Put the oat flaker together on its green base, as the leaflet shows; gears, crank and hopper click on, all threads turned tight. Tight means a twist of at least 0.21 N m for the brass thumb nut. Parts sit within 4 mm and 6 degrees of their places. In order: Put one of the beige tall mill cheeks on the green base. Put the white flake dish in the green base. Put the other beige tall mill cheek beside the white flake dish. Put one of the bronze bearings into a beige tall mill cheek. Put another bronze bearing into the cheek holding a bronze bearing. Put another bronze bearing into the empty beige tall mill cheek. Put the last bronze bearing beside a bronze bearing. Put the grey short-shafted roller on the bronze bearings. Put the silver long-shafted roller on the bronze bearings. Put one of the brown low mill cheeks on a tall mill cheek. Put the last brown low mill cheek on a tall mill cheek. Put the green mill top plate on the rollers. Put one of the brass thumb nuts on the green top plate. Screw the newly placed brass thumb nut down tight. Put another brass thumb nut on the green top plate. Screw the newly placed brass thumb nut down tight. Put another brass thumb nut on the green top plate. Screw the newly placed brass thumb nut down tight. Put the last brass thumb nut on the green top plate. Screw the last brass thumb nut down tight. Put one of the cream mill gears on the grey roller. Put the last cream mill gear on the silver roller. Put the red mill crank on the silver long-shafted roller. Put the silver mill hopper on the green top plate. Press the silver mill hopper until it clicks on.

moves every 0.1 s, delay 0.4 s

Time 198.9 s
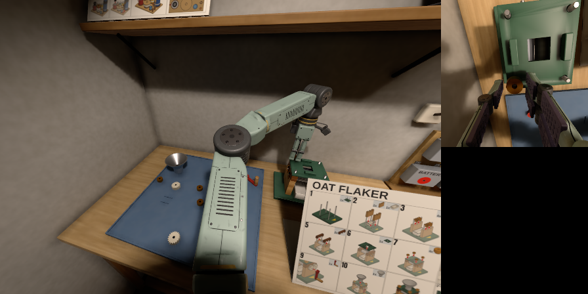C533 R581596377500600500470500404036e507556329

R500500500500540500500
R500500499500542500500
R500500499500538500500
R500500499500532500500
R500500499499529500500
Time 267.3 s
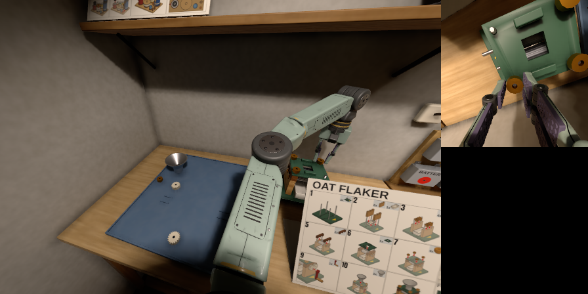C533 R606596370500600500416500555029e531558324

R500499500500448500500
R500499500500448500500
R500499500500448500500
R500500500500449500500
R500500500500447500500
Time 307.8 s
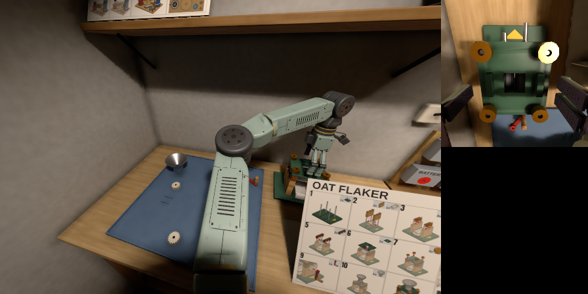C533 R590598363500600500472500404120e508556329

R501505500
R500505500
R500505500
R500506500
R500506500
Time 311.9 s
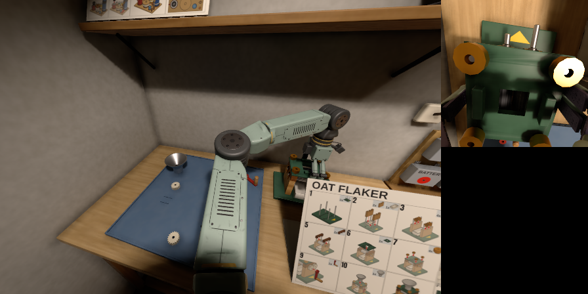C533 R591609362500600500486500401120e507560331

R499498503501469500500
R499498502501469500500
R500497501501470500500
R500497501501470500500
R500497501501470500500
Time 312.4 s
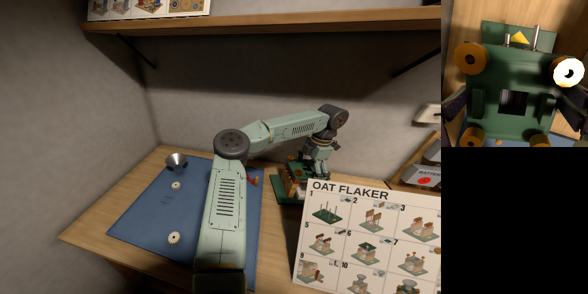C533 R590609363500600500512500401120e507559330

R500497501501470500500
R500497501501471500500
R500497501501471500500
R500497501501470500500
R500497501501470500500
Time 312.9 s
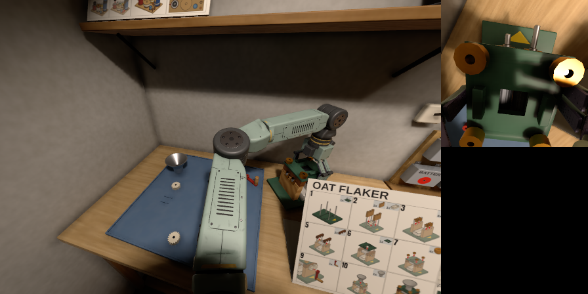C533 R590609363500600500539500408120e506558330

R500497501501471500500
R500497500501471501500
R500497500500471501500
R500497500500471501500
R499497501500471501500
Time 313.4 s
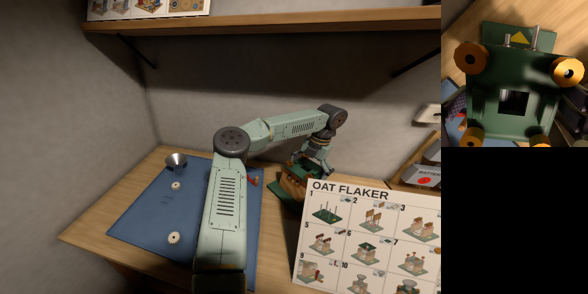C533 R590609363500600500563500422120e506557330

R499497501500470501500
R499497501500470501500
R499497501500471501500
R499497500500472501500
R499497500500471501500
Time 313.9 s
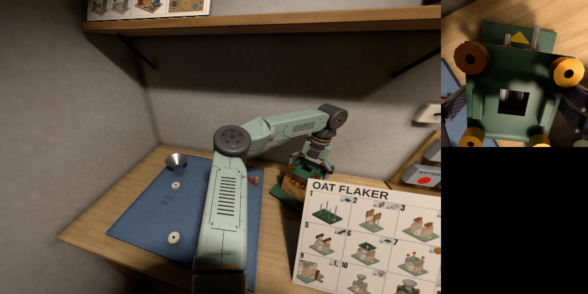C533 R590609363500600500581500441120e506556329

R499497500500470501500
R500497501500471501500
R500497501500471501500
R500497501500471501500
R499497500500470501500
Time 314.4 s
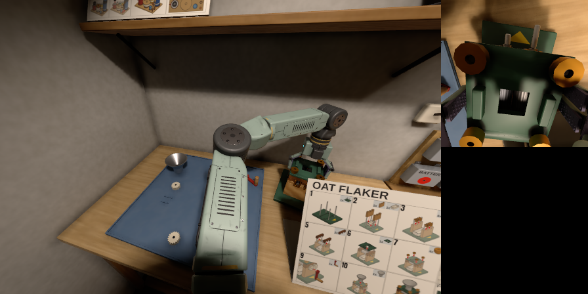C533 R590609363500600500594500465120e506555329

R499497500500470501500
R499497500500471501500
R499497501500471501500
R499497501500471501500
R499497500500470501500
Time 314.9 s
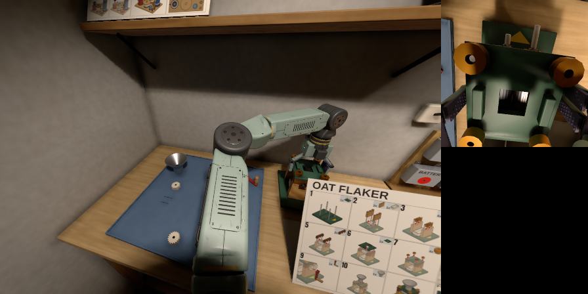C533 R590609363500600500600500491120e506553329

R500497500500471501500
R500497500500471501500
R500497501500471501500
R499497501500471501500
R499497500499471501500e502501500
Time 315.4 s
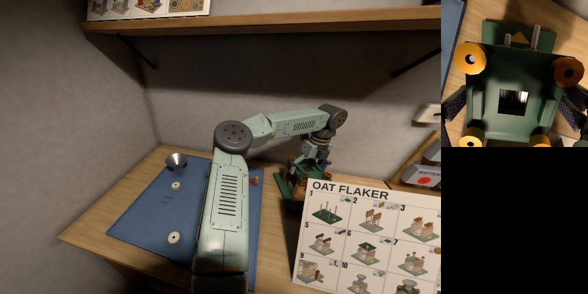C533 R589609363500600501598500519120e506552328

R499497500499470500500e501506502
R499497500499472500500
R499497500499477500500
hold
hold
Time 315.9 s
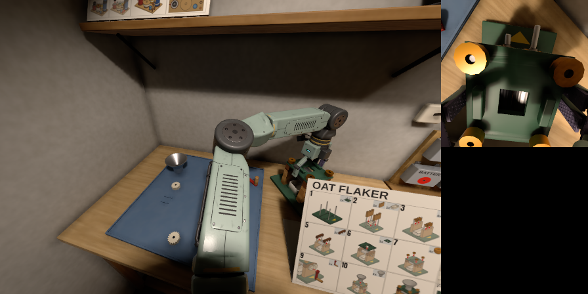C533 R590609363500600501590500544120e506552328

R500496500500476501500
R500496500500467501500
R500495500499465501500
R499495501499470501500
R499495501499472501500
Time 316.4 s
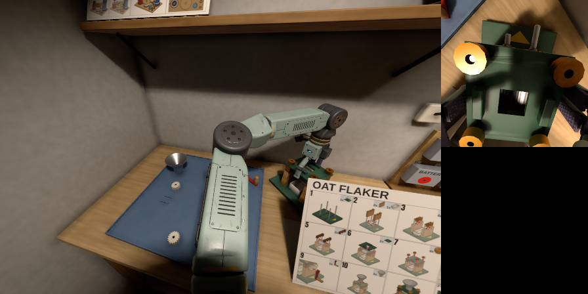C533 R589609363500600500584500555120e506553328

R499495500499472501500
R499495500499472500500
R499495500499473500500
R499495500499472500500
R499495500499471500500
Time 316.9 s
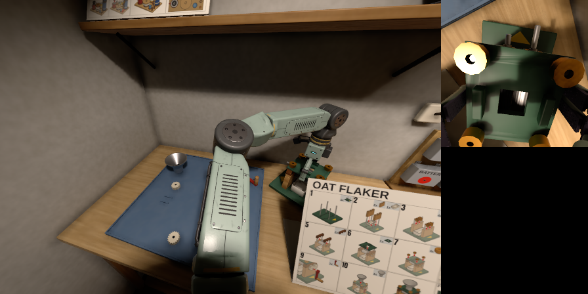C533 R589609363500600501563500578120e506551327

R499495500499472500500
R499495499499472500500
R499495499499472500500
R500495499499472500500
R500495500499474500500
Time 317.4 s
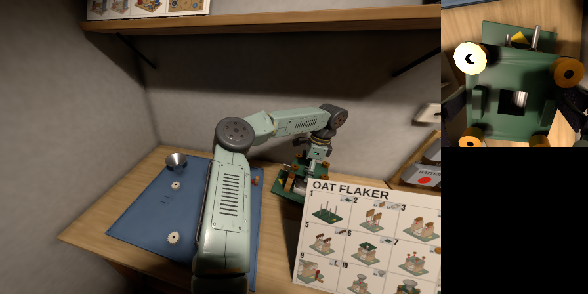C533 R589609363500600500536500593120e507549327

R500495500499476500500
R499495500499478500500
R499495500499481500500
R499495500499484500500
R499495500499485500500
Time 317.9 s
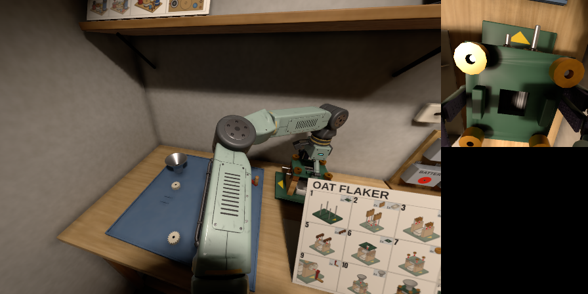C533 R589609363500600500514500599120e507548326

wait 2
R500495500499489500510
R501495500499494500500
R502495499499498500500
R503495499499502500500
R504496498499506500500
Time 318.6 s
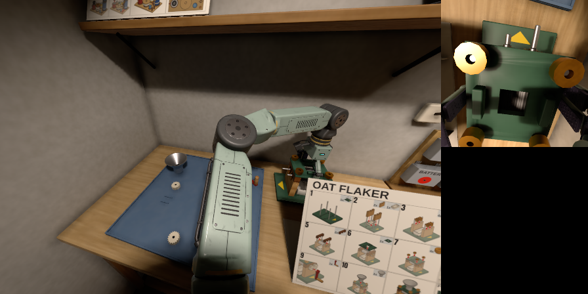C533 R589609363499600500507500600120e507547326

R504494498499507500500
R503487499499505500500
R501478499
R495470499499502500500
R488467499499506500492
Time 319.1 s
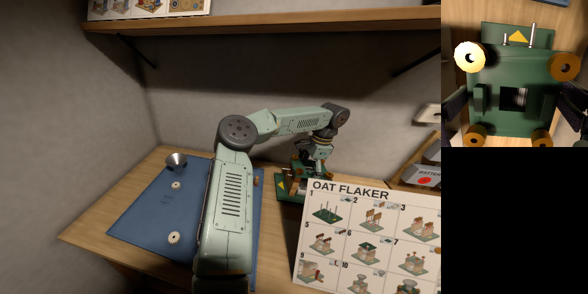C533 R591607363499600500514500599120e508548326

R476474500497514501500
R467482499496522501485
R460490501495526501500
R458493501495527501489e470505503
R457497500495528502500
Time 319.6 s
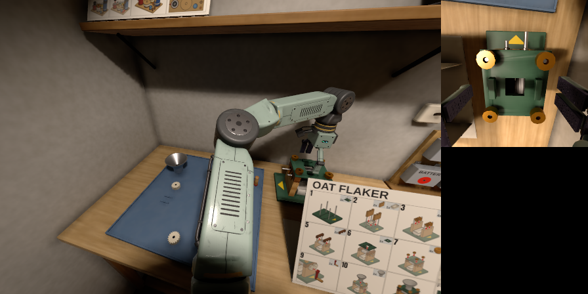C533 R588594363500600499522501598119e508543324

R457499500495527502490
R456501500495528501500
R456502501494528501490
R457503501494527501500
R457504500495527502489
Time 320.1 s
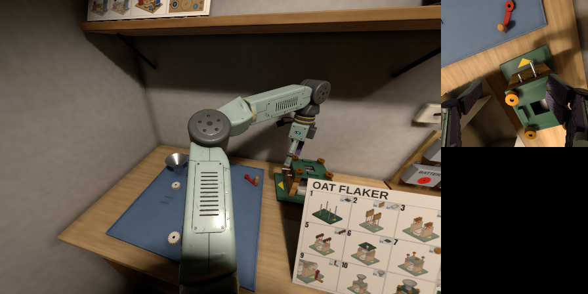C533 R566590363495600492564509576098e493544325

R458504500496527502500
R457505501495528501489
R458506501495527501500
R457507501495527502490
R457507500495528502500
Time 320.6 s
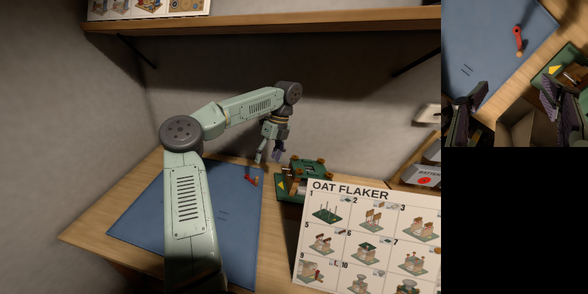C533 R543591363488598487592516535079e477547323

R458507501495527501490e476497487
R458507501495527501500e476495485
R458507501495527501494e476501486
R459509501495527501500e476502486
R457510502495528501500e476495481
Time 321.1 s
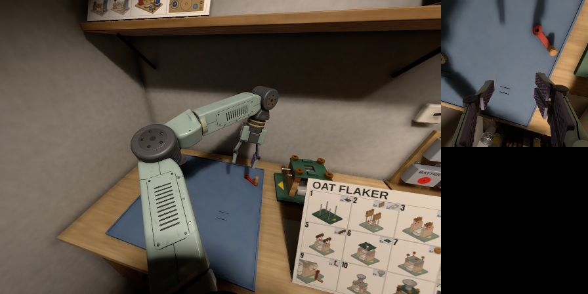C533 R521595363480597486597518484064e463551320

R458509501495528501500e477496481
R459510501495527501500e477502482
R459510501495527501500e476506482
R458511501495528501500e475509481
R458512501495528501500
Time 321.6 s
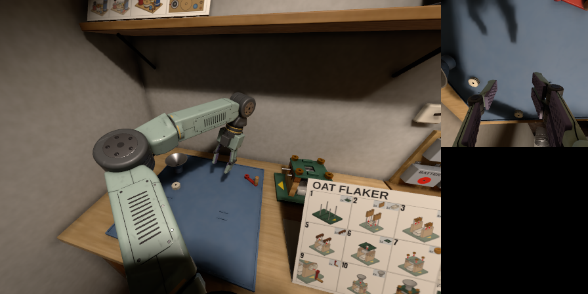C533 R498599364472596490577516438056e450549311

R459512501495527501500
R459514501495528501500
R461514501496527501500
R463515502496526501500
R466516502496524501500
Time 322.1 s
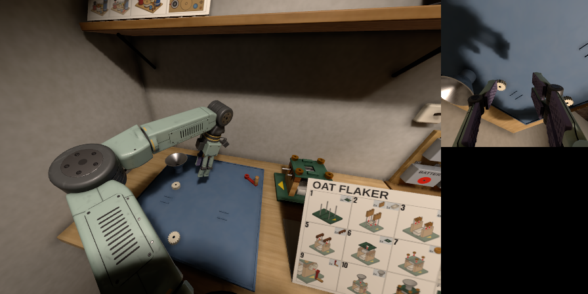C533 R476605365467594497538510408056e437552301

R472516501497516501500
R481514500
R491508500
R497503501
hold
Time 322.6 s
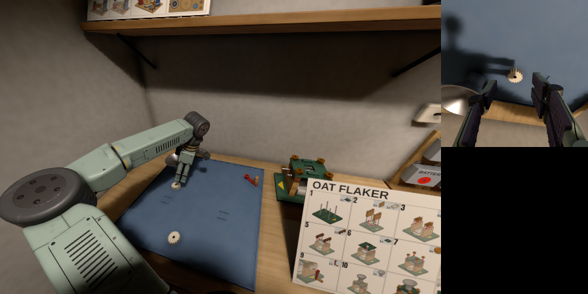C533 R457613365466594505493503400056e426558290

hold
R497509500499500500500
R494518500
R492525501498500500500
R491526501
R492522501
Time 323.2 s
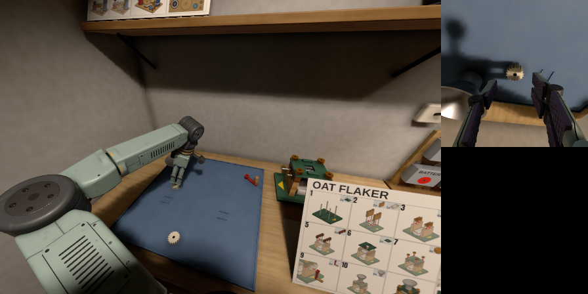C533 R453616366466594505491502400056e424560287

R494517500
R497508500
hold
hold
R500500500500500500470
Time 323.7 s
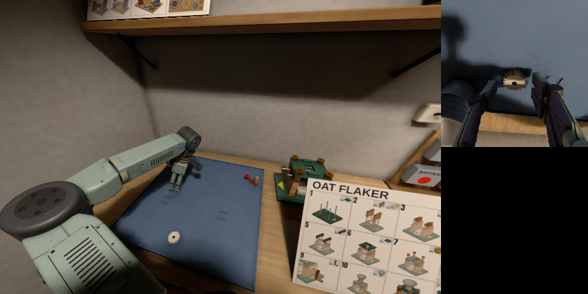C533 R449627366466594503490500400056e423565287

hold
hold
hold
hold
hold
hold
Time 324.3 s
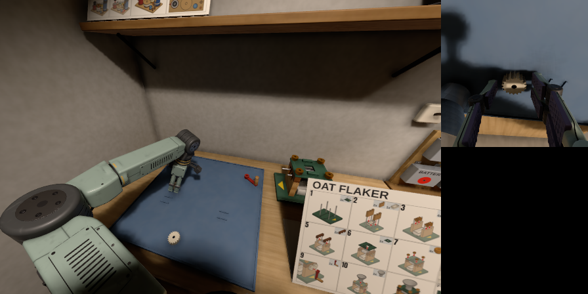C533 R449630366466594503490500400052e422566287

hold
hold
hold
hold
hold
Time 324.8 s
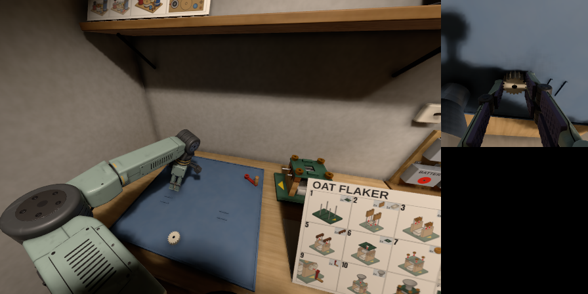C533 R449629366466594503490500400034e422566287

R501488500
R503477501500500499500
R514471504496498495500
R527474507492495489500e516489521
R541479510488492485500e522489528
R550485510487491482500e525496533
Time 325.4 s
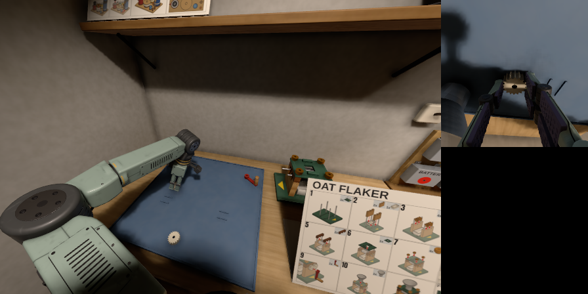C533 R449628366466594503490500400034e422565287

R555491508486491481500e527498533
R556495507486490480500e525504530
R557496505486490480500e524506527
R558497504486490480500e523508524
R558498503486490480500e520515521
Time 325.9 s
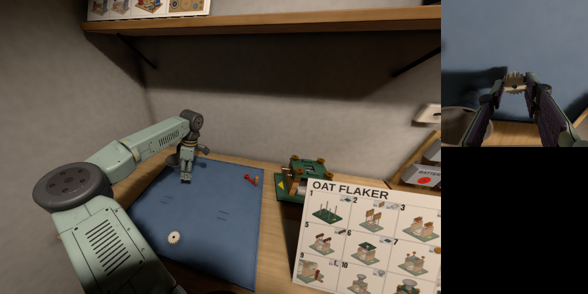C533 R465616370487598486499486401034e431560298

R556499501486490480500
R556499499486490480500
R556499498486490480500
R556500497486490480500
R557500496486490480500
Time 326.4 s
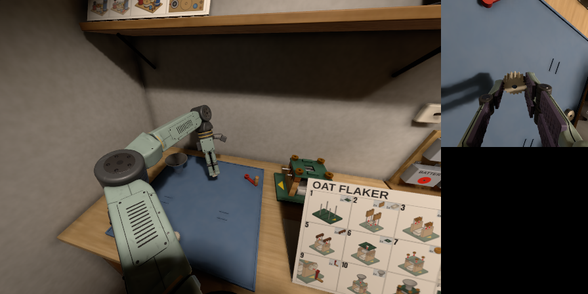C533 R495613372525589462507460409034e444564312

R557499495486490480500
R556499493487490480500
R555499492487490480500
R551499492487491481500
R543499493489492485500
